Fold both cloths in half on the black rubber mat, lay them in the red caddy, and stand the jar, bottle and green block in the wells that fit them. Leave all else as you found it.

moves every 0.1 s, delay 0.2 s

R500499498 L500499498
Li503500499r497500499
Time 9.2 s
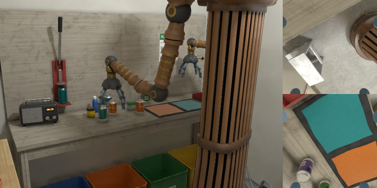C515 R608614858500600500433500426195t500390679i609500679m500609679r391500679e676544777 L452634688500600500567500575195t500610679i610500679m500390679r390500679e526596622

Li513500495r487500495
L500500499i523500489r477500489
Li529500483r471500483
Li523500484r477500484
Li514500489r486500489
Li507500494r493500494
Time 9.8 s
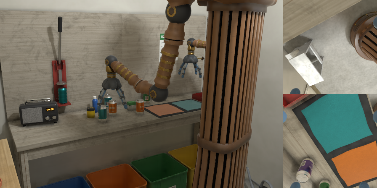C515 R608615857500600500433500425195t500390679i609500679m500609679r391500679e676544778 L452634688500600500567500575195t500610679i635500666m500390679r365500666e526596622

hold
hold
Ri503500499r497500499
Ri513500494r487500494
Ri523500489r477500489
Ri526500486r474500486
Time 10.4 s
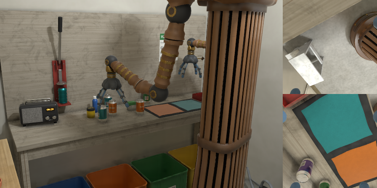C515 R608615858500600500433500425195t500390679i613500678m500609679r387500678e676544778 L452634688500600500567500575195t500610679i646500658m500390679r354500658e526596622

Ri522500486r478500486
Ri515500488r485500488
Ri509500492r491500492
hold
hold
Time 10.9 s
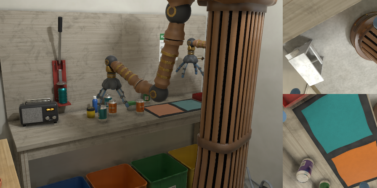C515 R608615858500600500433500425195t500390679i643500659m500609679r357500659e676544778 L452634688500600500567500575195t500610679i646500658m500390679r354500658e526596622

hold
hold
Le503499506
hold
Le503500507
hold
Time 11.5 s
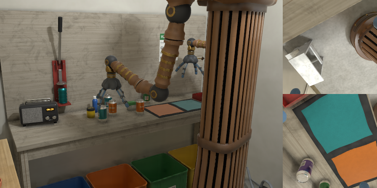C515 R608614858500600500433500426195t500390679i645500658m500609679r355500658e676544777 L452634688500600500567500575195t500610679i646500658m500390679r354500658e527596623

Le503499507
hold
Le503499507
hold
Le504499508
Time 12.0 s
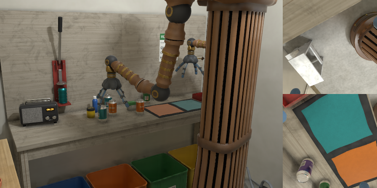C515 R608614858500600500433500426195t500390679i645500658m500609679r355500658e676544777 L452634688500600500567500575195t500610679i646500658m500390679r354500658e528596625

hold
Le504499508
hold
Le504499509
Le505499511
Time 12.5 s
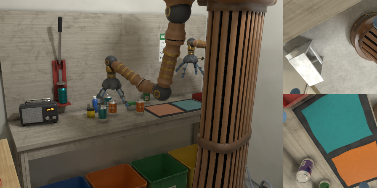C515 R608615858500600500433500425195t500390679i645500658m500609679r355500658e676544777 L452634688500600500567500574195t500610679i646500658m500390679r354500658e531596628

hold
Le505498510
Le506497512
Le506497511
Le506498511
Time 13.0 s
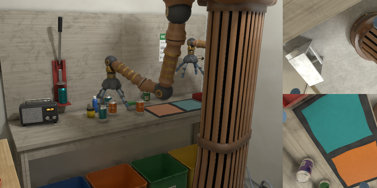C515 R608614858500600500433500426195t500390679i645500658m500609679r355500658e676544778 L452634688500600500567500574195t500610679i646500658m500390679r354500658e534596632

Le506498512
Le506497513
Le507496514
Le508496515
Le508496516
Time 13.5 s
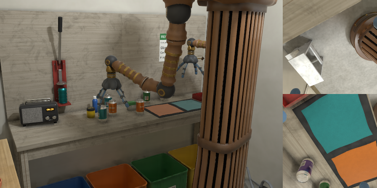C515 R608614858500600500433500426195t500390679i645500658m500609679r355500658e676544778 L452634688500600500567500575195t500610679i646500658m500390679r354500658e537595637

Le508495517
Le509494518
Le509493519
Le509493520
Le509492520
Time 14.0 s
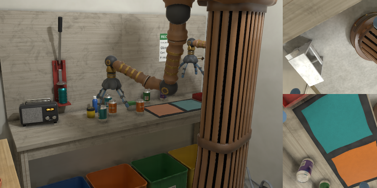C515 R608614858500600500433500426195t500390679i645500658m500609679r355500658e676544778 L452634688500600500567500575195t500610679i646500658m500390679r354500658e541593643

Le510491521
Le510489523
Le509489523
Le509488523
Le509487524
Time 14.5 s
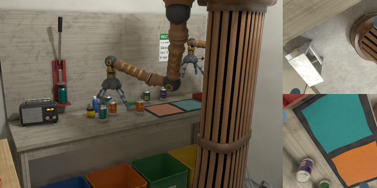C515 R608614858500600500433500425195t500390679i645500658m500609679r355500658e676544777 L452634688500600500567500574195t500610679i646500658m500390679r354500658e547589653

Le508486524
Le508485524
Le507483524
Le507483524
Le506482525
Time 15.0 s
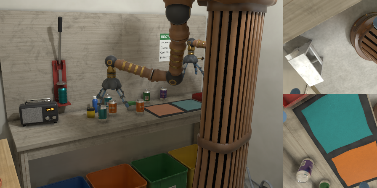C515 R608614858500600500433500425195t500390679i645500658m500609679r355500658e676544777 L452634688500600500567500574195t500610679i646500658m500390679r354500658e552580668

Le505481524
Le504480524
Le503479523
Le502479523
Le502478523
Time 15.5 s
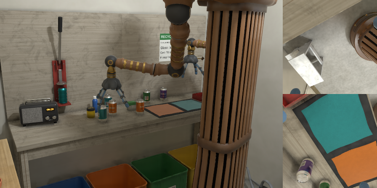C515 R608615858500600500433500425195t500390679i645500658m500609679r355500658e676544777 L452634688500600500567500574195t500610679i646500658m500390679r354500658e555570680

Le501477522
R501498497500501500500t500503500m500498500 L499498498t500497500m500503500e499477520
R504497492500504500500t500509500m500492500 L494493493500497500500t500491500m500509500e492483515
R508495486500508500500t500512500m500488500 L487488488500495500500t500488500m500512500e485491509
R510494481501510500500t500511500m500489500 L481484485500494500500t500489500m500511500e480494507
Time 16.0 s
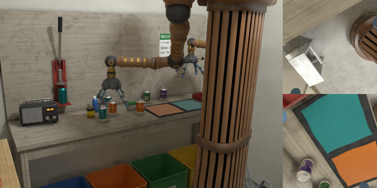C515 R609614857500600500431500427193t500394679i645500658m500606679r355500658e677545777 L450632687500600500565500576192t500606679i646500658m500394679r354500658e554559691

R511494479500512500500t500507500m500489500 L479482484500493500500t500493500m500511500e478493507
R511494479500512500500t500505500m500489500 L479482483500493500500t500495500m500511500e477492506
R512494480500512500500t500505500m500489500 L479483484500493500500t500495500m500511500e477492506
R512495480499512500500t500506500m500489500 L479483484500493500500t500494500m500511500e476491505
R512495480499512500500t500507500m500489500 L479482484500493501500t500493500m500511500
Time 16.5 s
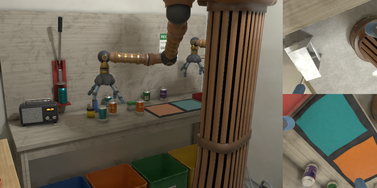C515 R614612848500600501418500442163t500407679i645500658m500590679r355500658e682549769 L440624680500600500556500583163t500593679i646500658m500410679r354500658e544556694

R511494480499512499500t500508500m500489500 L479482484500493501500t500492500m500511500
R511495479499512499500t500508500m500489500 L479482483500493500500t500492500m500512500
R512494480500511500500t500508500m500489500 L479482483500493500500t500492500m500512500
R512494480500511500500t500508500m500488500 L479482483500493500500t500492500m500512500
R511495481499511500500t500508500m500488500 L481483484500493500500t500492500m500512500
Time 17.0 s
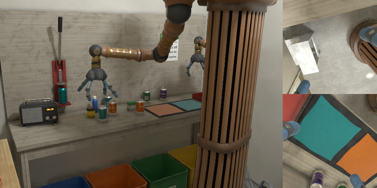C515 R621609836500600501406500465133t500419679i645500658m500572679r355500658e689556757 L428613671500600500544500590132t500581679i646500658m500429679r354500658e528550696

R510496483499510500500t500508500m500488500e509500492 L483485486500494501500t500492500m500512500
R506497489500506500500t500508500m500488500e508495498 L490491491500496501500t500492500m500512500
Rt500511500m500487500 L497497496t500489500m500512500
R500499499499500500500t500512500m500487500 Lt500488500m500513500
R500499499t500512500m500487500 Lt500488500m500513500
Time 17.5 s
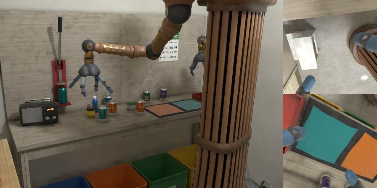C515 R625607830500600501402500479102t500432679i645500658m500554679r355500658e693557752 L420607665500600500535500594102t500568679i646500658m500446679r354500658e519546696

Rt500513500m500494500 Lt500487500m500506500
Rt500513500m500494500 Lt500487500m500506500
R500498497t500513500m500496500 Lt500487500
R501497496t500506499m500498499 L500499496t500494499m500502499
Rt500509497i498500502m500485495r502500502 Lt500491497i497500502m500515495r503500502
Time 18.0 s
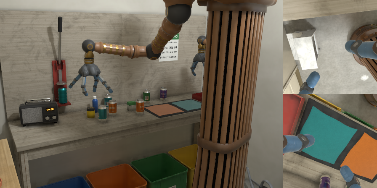C515 R625607830500600500402500479069t500453679i645500658m500542679r355500658e693557752 L420608666500600500535500594069t500547679i646500658m500458679r354500658e519547696

Rt500503500i501500500m500499500r499500500 Lt500497500i501500500m500501500r499500500
Rt500504499i500500501m500494498r500500501 Lt500496499i500500501m500505498r500500501
Rt500511497i494500505m500487495r506500505 Lt500489497i496500504m500512495r504500504
R499499498t500500501i499500500m500502500r501500500 Lt500501500i501500500m500498500r499500500
R498499497t500499502i502500498m500507503r498500498 Lt500501502m500493503 B500500499
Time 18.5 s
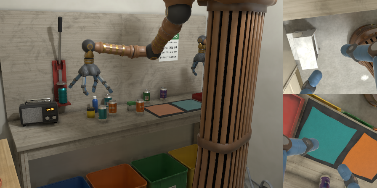C515 R625607829500600500402500479056t500460678i646500657m500535677r354500657e693557752 L420607665500600500535500594056t500540678i646500658m500465677r354500658e519547696

R496499496i503500497m500512504r497500497 Lt500505503 B501499498
R495499497 L501500498 B501498497
R493499497500499500500i503500497r497500497 B501497496
R491499496500498500500i507500494r493500494 B501496494
R489499495500498500500 B502496492
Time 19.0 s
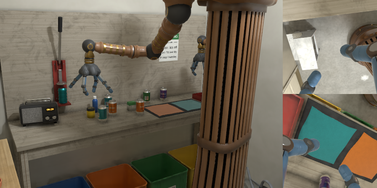C515 R624607829500600500402500479059t500461679i638500665m500540679r362500665e693557753 L421608667500600500536500593059t500540679i646500657m500461679r354500657e520547698

R487499494500498500500 B503495491
R485499493500498500500i505500496r495500496 B503494490
R483499493500498500500 B503494489
R481499493500498500500 B503494488
R479498492500497500500i501500499r499500499 B503493487
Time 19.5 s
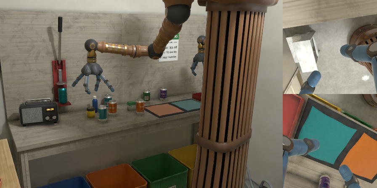C515 R625607829500600500402500479060t500460679i645500658m500540679r355500658e695558755 L423608677500600500539500592059t500540679i646500657m500461679r354500657e523547704

R478499491500497500500 B503491486
R476499491500497500500 B504491485
R475499491500496500500 B505491484
R473499491500496500500 B505490482
R471499490500496501500 B505489481
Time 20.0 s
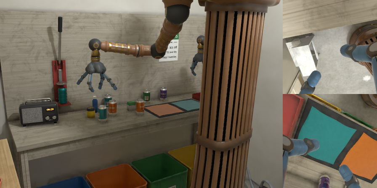C515 R624607829501600500402501478060t500461679i646500657m500540679r354500657e697560759 L427607691499600500544500590059t500540679i646500657m500461679r354500657e529547713

R470499489500496501500 B505489481
R470499488501496500500e486500513 B505489480
R468499488501496500500 B505488479
R467499488500496500500 B505488479
R466499488500496500500 B505487478
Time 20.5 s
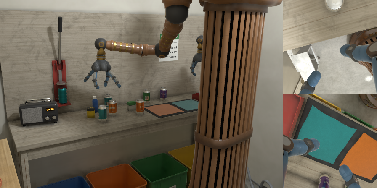C515 R624607829501600501402501478060t500461679i646500657m500540679r354500657e701561763 L433608709500600500550500586059t500540679i646500657m500461679r354500657e535547722

R465499488500495501500 B506487477
R465499488500495501500 B506487477
R464499487500495500500 B506487477
R463498486500495500500 B506486476
R463498486500495501500 B506486476
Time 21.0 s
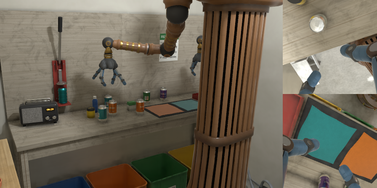C515 R623607829501600500402501478060t500461679i646500657m500540679r354500657e704562768 L443608730500600500558500582059t500540679i646500657m500461679r354500657e545547734

R463499487500495501500 B506486476
R463499487500495500500 B507486475
R462499486500495500500e477499518 B507486475
R462500487500495501500 B506486476
R462500487500495501500 B506486476
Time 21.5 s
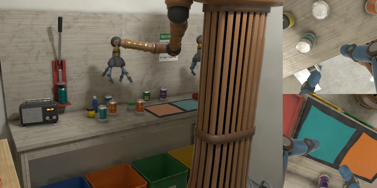C515 R623607829501600500402501478060t500461679i646500657m500540679r354500657e708564776 L456608755500600500566500575059t500540679i646500657m500461679r354500657e560547749

R462499486500495500500 B506486475
R463498486501495500500 B506487476
R464499486501495501500 B506487476
R463499487500495501500 B506487476
R464499488500495500500 B506487477
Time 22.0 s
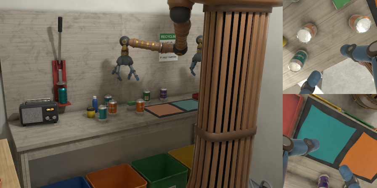C515 R623607829501600500402501478060t500461679i646500657m500540679r354500657e711564782 L471608776500600500572500569059t500540679i646500657m500461679r354500657e573547760

R466499488500495500500 B506487478
R466499488500496501500 B506487478
R467499488500496501500e478497514 B505488479
R469499488501496500500 B505488480
R469499488501496500500 B505489480
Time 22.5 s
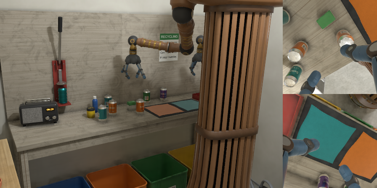C515 R622607829500600500402500478060t500461679i646500657m500540679r354500657e713565786 L484608792500600500578500563059t500540679i646500657m500461679r354500657e584547768

R470499489500496501500 B505489481
R472499490500496501500 B505490482
R474499490500496500500 B504490483
R475499491500497500500 B504491484
R476499491500497501500 B504491485
